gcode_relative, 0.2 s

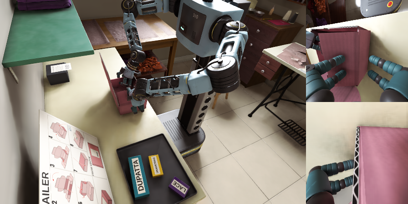R 475 -109 814, 52 -3 -85, -1 100 -4, 8, tips 19 -9 105, 19 15 107, -19 11 104, -19 -10 104. L 471 121 876, -1 -53 -85, 3 85 -53, 47, tips 19 32 115, 19 -31 115, -19 -31 115, -19 32 116. Base. Camera 690 719 1517, -35 -62 -71, -90 42 7

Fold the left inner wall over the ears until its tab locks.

T1 G91 G1 X0.0 Y0.0 Z0.0 A0.0 B0.0 C0.0 S5.5
T1 M100 (thumb) 0.0 -0.2 -1.0
T2 G91 G1 X-0.5 Y-5.2 Z-8.2 A7.7 B-0.1 C0.0 S47.6
